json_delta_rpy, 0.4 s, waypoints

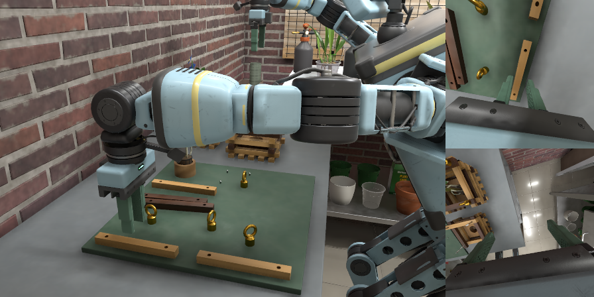R 533 -284 287, 0 0 -100, 0 -100 0, 110. L 569 567 73, 0 -1 -100, -2 100 -1, 29. Base. Camera 253 1066 433, 27 -89 -36, -96 -29 0

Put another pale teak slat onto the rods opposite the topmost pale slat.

{"right": {"position": {"x": 0.1, "y": -0.1, "z": -0.2}}, "left": {"position": {"x": 1.3, "y": -1.2, "z": -46.0}, "rotation": {"roll": 0.1, "pitch": -0.1, "yaw": -0.1}}, "base": {"forward": 0.0, "left": -0.1, "turn_left": 0.0}}
